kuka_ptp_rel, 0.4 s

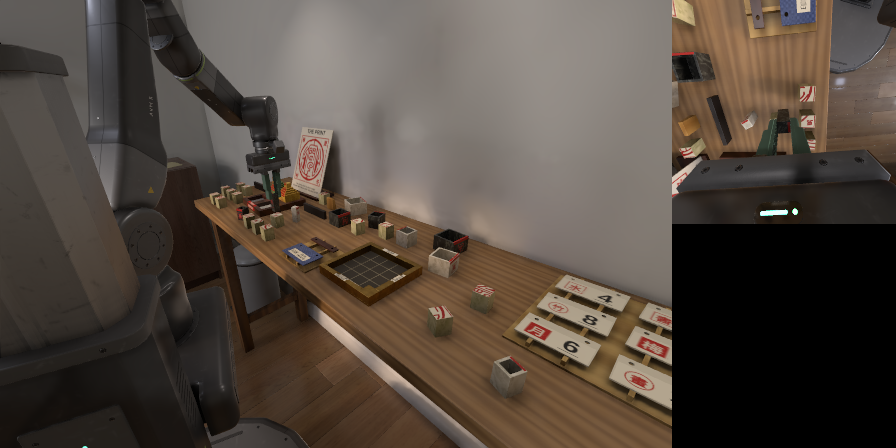R joints 34 29 94 0 56 129, 387 -303 118, 0 0 -100, -29 96 0, 17. Torso joints 403. Base. Camera -484 -179 396, 86 -31 -41, -36 -93 -6

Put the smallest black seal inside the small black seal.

PTP_REL {A1 -10.78, A2 5.01, A3 -8.34, A4 0.28, A5 3.50, A6 -5.21}
GRIP(0.0)
